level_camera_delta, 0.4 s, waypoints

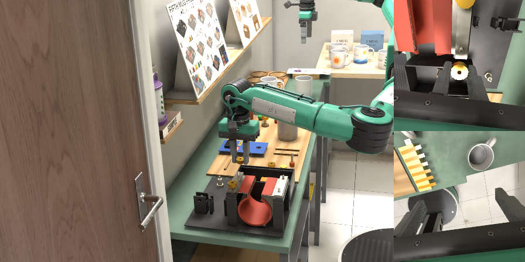R 453 542 2246, 0 100 0, 39 0 92, 110. L 83 677 1350, 1 100 0, -91 1 42, 25. Base. Camera 849, -3 39 92, 100 7 0

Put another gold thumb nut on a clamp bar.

R500500501 L490509478499486501475 B500499500
